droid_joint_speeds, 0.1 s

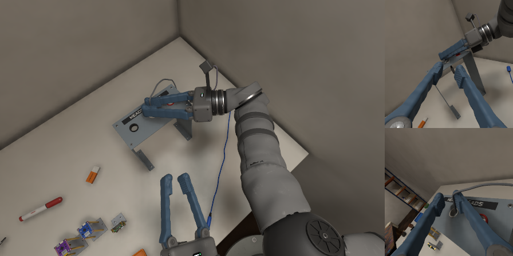R joints 100 -18 119 90 126 109 57, 762 -306 288, 88 45 -14, 34 -81 -47, 18. L joints 60 19 -71 107 12 -39 35, 604 -169 316, 65 -76 -3, -64 -52 -56, 25. Camera 536 -119 785, 18 -34 -92, -89 -46 0

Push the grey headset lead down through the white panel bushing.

[0.00, 0.00, 0.00, 0.00, 0.00, 0.00, 0.00, 0.85, 0.00, 0.00, 0.00, 0.00, 0.00, 0.00, 0.00, 0.80]
